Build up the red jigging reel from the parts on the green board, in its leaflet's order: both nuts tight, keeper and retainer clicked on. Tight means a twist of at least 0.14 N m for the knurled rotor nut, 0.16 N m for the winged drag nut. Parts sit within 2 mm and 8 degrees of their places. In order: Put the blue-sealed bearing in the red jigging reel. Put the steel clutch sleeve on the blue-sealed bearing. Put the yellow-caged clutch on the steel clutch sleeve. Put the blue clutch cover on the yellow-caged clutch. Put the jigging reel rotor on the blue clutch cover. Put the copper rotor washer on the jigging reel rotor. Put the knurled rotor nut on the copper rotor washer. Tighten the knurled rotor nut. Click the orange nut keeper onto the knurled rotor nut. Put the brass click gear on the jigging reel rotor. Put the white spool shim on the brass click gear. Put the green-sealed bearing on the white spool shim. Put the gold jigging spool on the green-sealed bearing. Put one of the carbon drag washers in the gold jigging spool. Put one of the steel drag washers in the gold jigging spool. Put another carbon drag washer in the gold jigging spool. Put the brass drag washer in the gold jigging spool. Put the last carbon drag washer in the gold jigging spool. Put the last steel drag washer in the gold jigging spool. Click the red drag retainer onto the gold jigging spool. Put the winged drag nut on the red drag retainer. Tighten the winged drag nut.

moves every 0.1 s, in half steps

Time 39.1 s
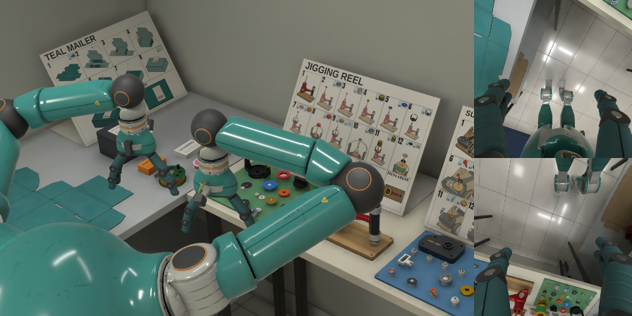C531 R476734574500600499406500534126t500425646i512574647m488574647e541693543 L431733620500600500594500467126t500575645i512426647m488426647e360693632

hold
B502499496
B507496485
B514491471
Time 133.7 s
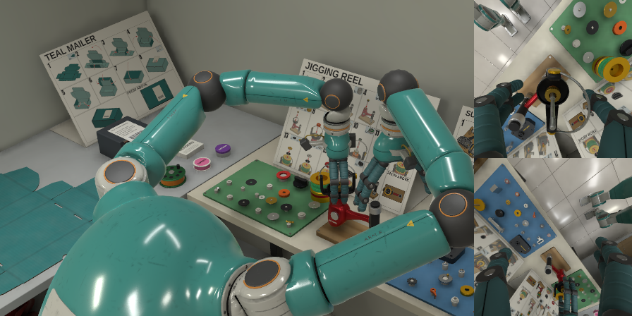C531 R564721576500600500403500476126t500425646i512574647m488574647e576685507 L541752637499600500501500600094t500558646i512447647m488447647e469695656

L500504500t500497500i500501500m500501500e498500501
Li500502500m500502500
Lt500497499i500498500m500498500
hold
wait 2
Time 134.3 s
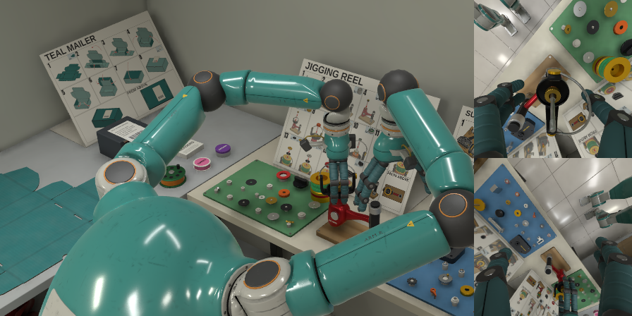C531 R564721576500600500403500476126t500425646i512574647m488574647e576686507 L541751637500600500501500600089t500554645i512447647m488447647e469695656

Lt500492500i500509500m500509500
Lt500488496i500512496m500512496
Lt500489495i500512493m500512493
Lt500493495i500513485m500513485
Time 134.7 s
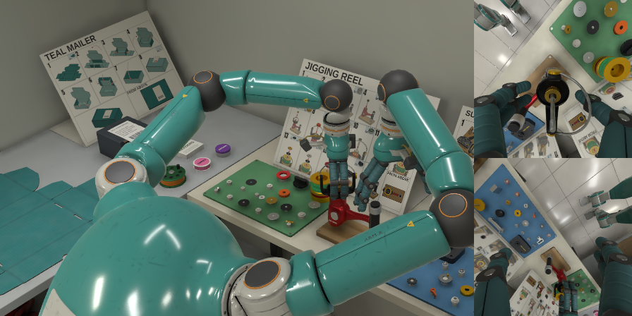C531 R564721576500600500403500476126t500425646i512574647m488574647e576686507 L541751637500600500501500600064t500542641i512461641m488461641e469695656

Lt500494493i500511487m500511487
Lt500488489i500511492m500511492
Li500510498m500510498
Li500505499m500505499
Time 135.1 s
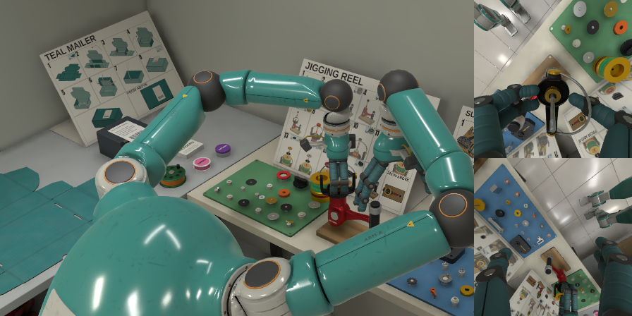C531 R564721576500600500403500476126t500425646i512574647m488574647e576686507 L541751637500600500501500600040t500531632i512473631m488473631e469695656

Lt500497498i500504500m500504500
Lt500496500
Lt500499500i500502500m500502500
Lt500499499i500503499m500503499
L500502500t500497500i500501500m500501500
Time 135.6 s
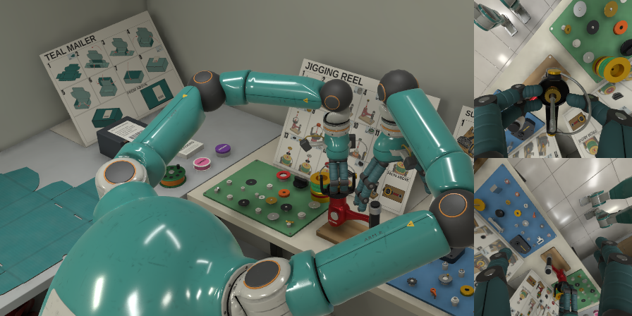C531 R564721576500600500403500476126t500425646i512574647m488574647e576686507 L541751637500600500501500600031t500527629i512478630m488478630e469695656

L500508500t500498500i500501500m500501500
L500510500t500497500i500499500m500499500
Li500499500m500499500
Lt500499500
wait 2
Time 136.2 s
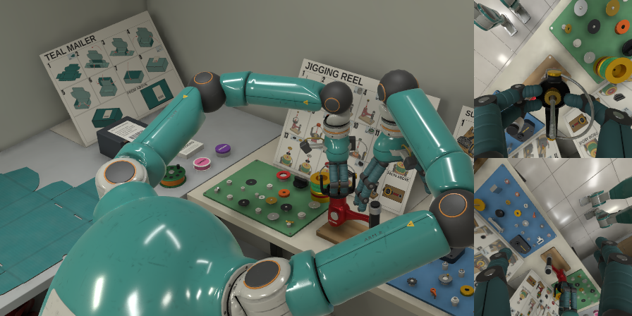C531 R564721576500600500403500476126t500425646i512574647m488574647e576686507 L541753637500600500501500600029t500524629i512478630m488478630e469696656

L500500500497498499500t500495500i500505500m500505500
hold
L500500500500500500500i500505500m500505500
Lt500497500i500505500m500505500
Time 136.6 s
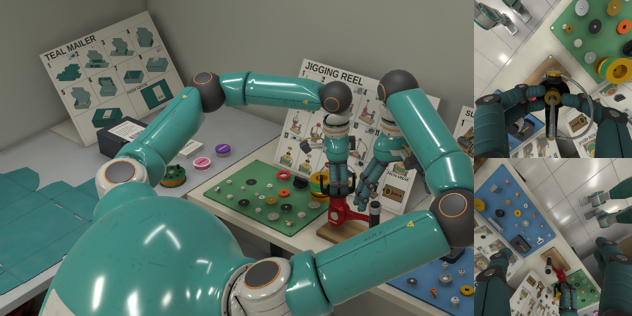C531 R564721576500600500403500476126t500425646i512574647m488574647e576686507 L541753637500600500500500600020t500519630i512483630m488483630e469696656

Lt500502500i500505500m500505500
Li500505500m500505500
Li500505500m500499500
Lt500499500i500500499m500501500
Lt500495498i500502498m500503498
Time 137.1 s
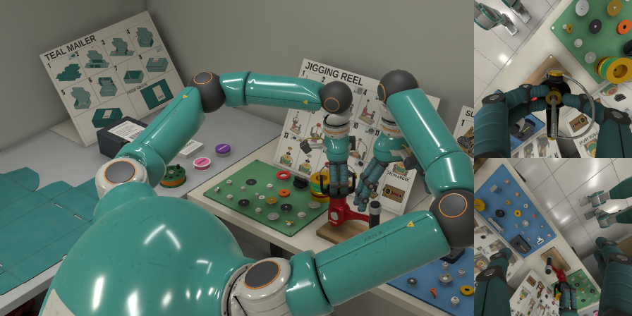C531 R564721576500600500403500476126t500425646i512574647m488574647e576686507 L541753637500600500500500600018t500521630i512486631m488485631e469696656

Lt500492497i500505497m500506497
L501500502500524500500
L501500502500568500500t500495498
L501500502500596500500m500506497
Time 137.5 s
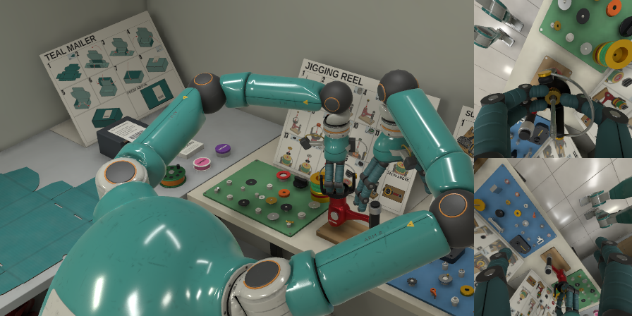C531 R564721576500600500403500476126t500425646i512574647m488574647e576686507 L541753637500600500533500594016t500518629i512486631m488485631e469697656

L501500502500604500500i500506497m500507497
L500500500500606500500t500494497i500507496m500508496
L500500500499608498500t500493496i500508496
L500500500499608498500
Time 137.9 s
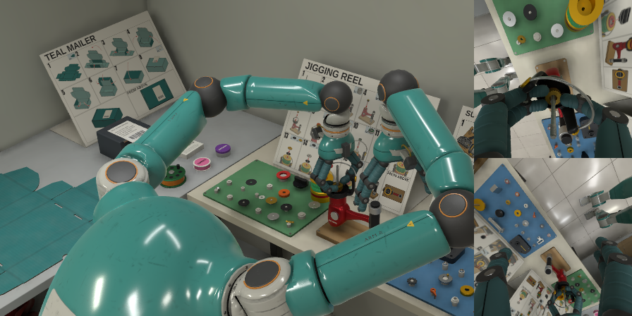C531 R564721576500600500403500476126t500425646i512574647m488574647e576686507 L541753637500600499591500542015t500518629i512486630m488485631e469700657

L500500500500606500500e503504501
L500500500502608499500
L500500500502606499500i500507496
L500500500500606500500
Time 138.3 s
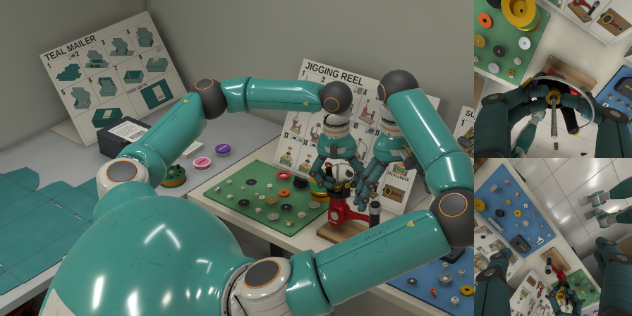C531 R564721577500600500403500476126t500425646i512574647m488574647e576685507 L541753637500600500593500463015t500519629i512487630m488485631e469701657

L500500500500608500500
L499500498500608500500
L499500498500608500500e500500500
L499500498500606500500
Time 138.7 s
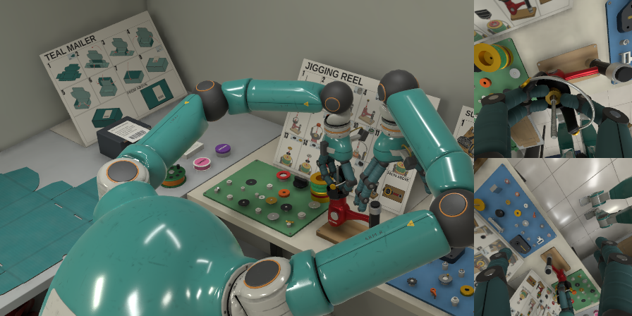C531 R564721577500600500403500476126t500425646i512574647m488574647e576686507 L541753637500600500537500407015t500519629i512487630m488485631e470702657

L499498498500606500500
L497498499500608500500
L497498499499606498500
L497498499500606500500
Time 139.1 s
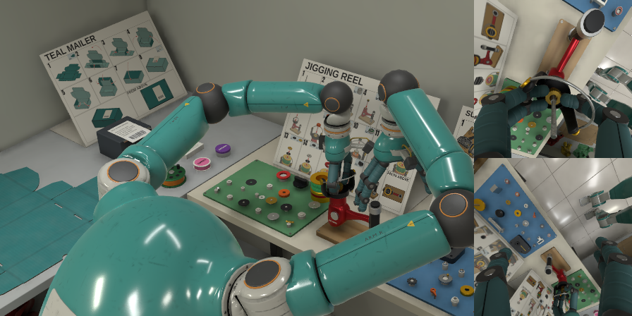C531 R564721576500600500403500476126t500425646i512574647m488574647e576686507 L541753637500600500458500409015t500518629i512486631m488485631e470704657

L498498501500606500500
L498498501500606500500
L498498501500606500500
L498498501500608500500
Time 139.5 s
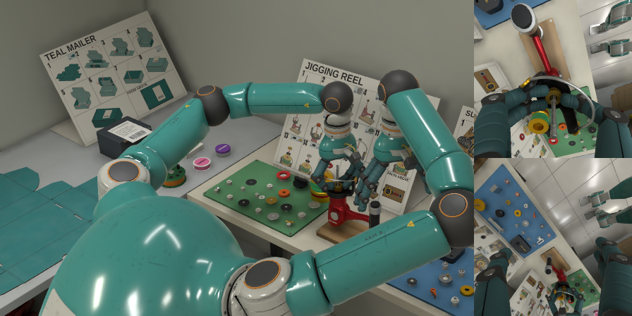C531 R564721576500600500403500476126t500425646i512574647m488574647e576685507 L541753637500600500406500467015t500518629i512486631m488485631e470706657

L498498501500608500500e498498501
L498498501500584500500
L499498503500540500500
hold
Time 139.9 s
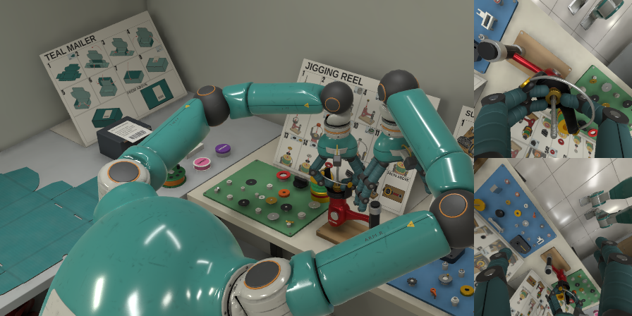C531 R564721576500600500403500476126t500425646i512574647m488574647e576686507 L541753636500600500401500515015t500518629i512486631m488485631e470706657

hold
Lt500495498i500506497m500506497
Lt500498499i500502499m500502499
Lt500501500i500499500m500499500
Lt500502500i500498500m500498500
Lt500504500i500496500m500496500
Lt500505500i500496500m500495500
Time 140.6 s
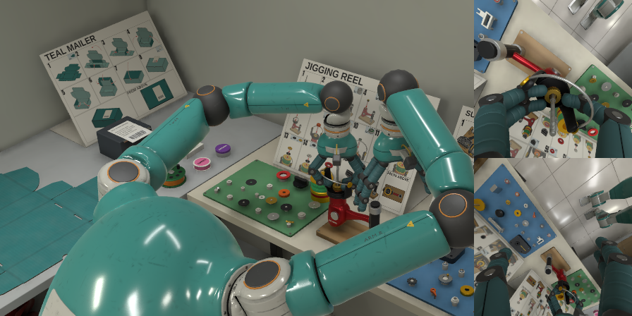C531 R564721576500600500403500476126t500425646i512574647m488574647e576686507 L541753637500600500401500515021t500521629i512483631m488482631e470706657

Lt500503500i500493499m500494499
hold
Li500497500m500498500
hold
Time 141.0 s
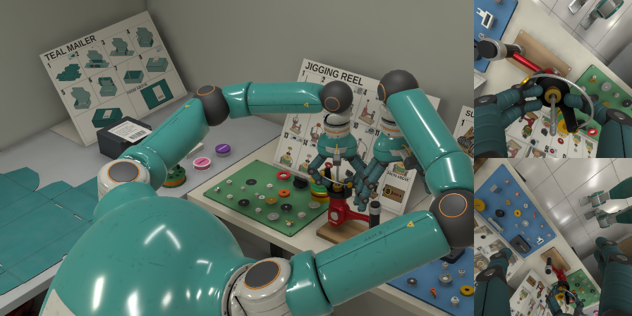C531 R564721576500600500403500476126t500425646i512574647m488574647e576686507 L541753637500600500401500515029t500524629i512478630m488478631e470706657

L500500500500494500500
L500500500500458500500
L500500500500418500500
L500500500500400500500
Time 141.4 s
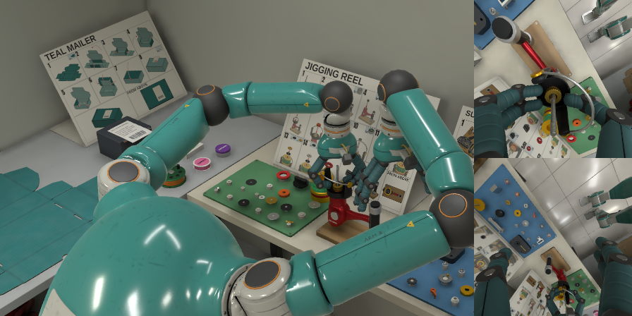C531 R564721576500600500403500476126t500425646i512574647m488574647e576686507 L541753637500600500404500474029t500524629i512478631m488478631e470706657

L500500500500398500500
L500500500500398500500
L500500500500396500500
L498500501500396500500e496486500
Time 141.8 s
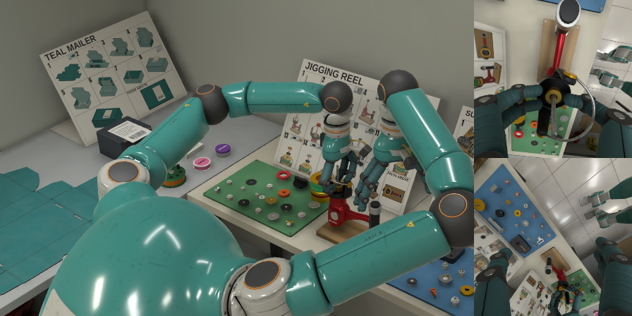C531 R564721576500600500403500476126t500425646i512574647m488574647e576686507 L541753637500600500450500413029t500524629i512478631m488478631e470705657

L498500501500396500500
L500500500500398500500
L499506498498398501500
L502500499500398500500
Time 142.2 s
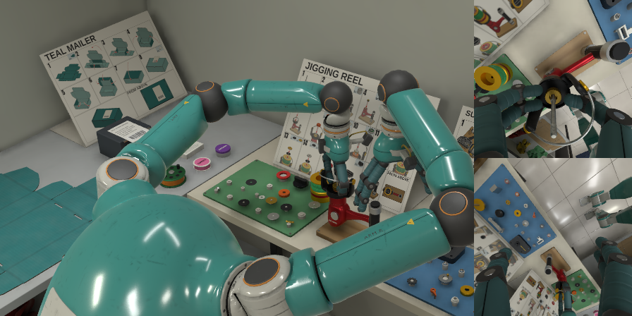C531 R564721576500600500403500476126t500425646i512574647m488574647e576685507 L541753637500600500526500403029t500524629i512478631m488478631e470703657

L500498500500398500500
L500498500500398500500
L500500500500396500500
L500500500500398500500e498486501
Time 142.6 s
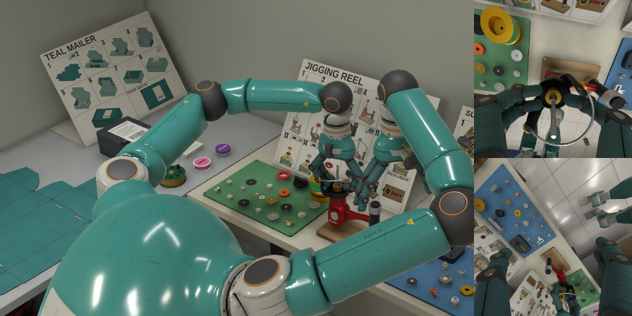C531 R564721577500600500403500476126t500425646i512574647m488574647e576685506 L541753637500600500586500449029t500524629i512478631m488478631e470702657

L500500500500398500500
L498498501498396501500
L500496500500398500500
L500502500500398500500
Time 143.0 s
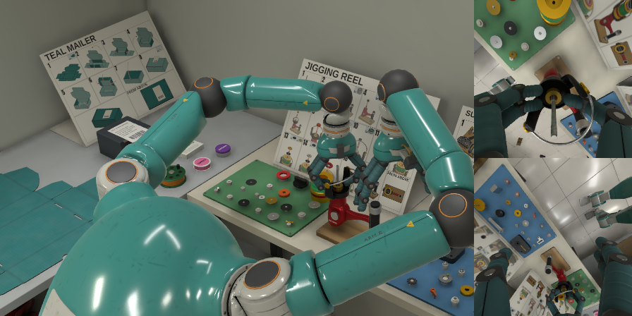C531 R564721576500600500403500476126t500425646i512574647m488574647e576686507 L541753637500600500597500524029t500524629i512478631m488478631e469700657

L501502497500396500500
L500500500498396501500
L500500500498398501500
L500500500500398500500e497484497
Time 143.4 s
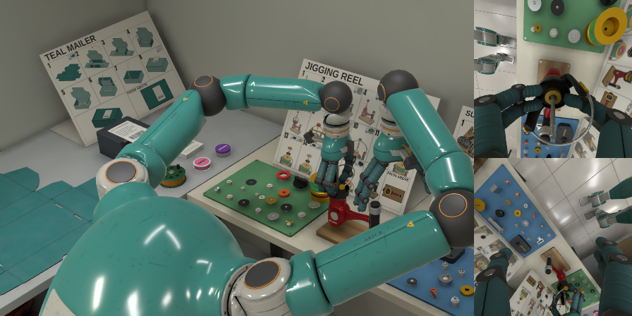C531 R564721576500600500403500476126t500425646i512574647m488574647e576686507 L541753637500600499551500586029t500524629i512478631m488478631e469699657

L500500500501398502500
L500498500500398500500
L500498500500396500500
L498502501498396501500
